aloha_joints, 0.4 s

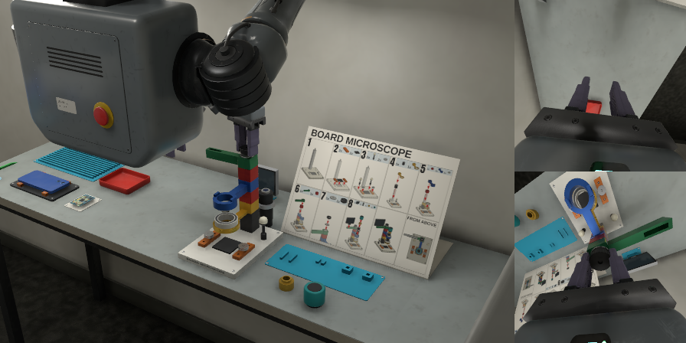R joints 118 -3 -134 102 -41 19 -153, 427 6 253, 0 0 -100, 25 97 0, 34. L joints 96 46 -123 104 -61 -2 -123, 454 276 177, 0 0 -100, -100 0 0, 38. Torso joints 511. Base. Camera -789 -844 914, 74 50 -44, 55 -83 -2
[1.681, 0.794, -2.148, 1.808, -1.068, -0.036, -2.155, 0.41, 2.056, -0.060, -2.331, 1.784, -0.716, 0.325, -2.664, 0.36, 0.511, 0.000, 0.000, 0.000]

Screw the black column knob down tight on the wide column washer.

[1.681, 0.794, -2.147, 1.808, -1.067, -0.036, -2.155, 0.41, 1.954, 0.016, -2.201, 1.760, -0.898, 0.266, -1.905, 0.25, 0.511, 0.000, 0.000, 0.000]
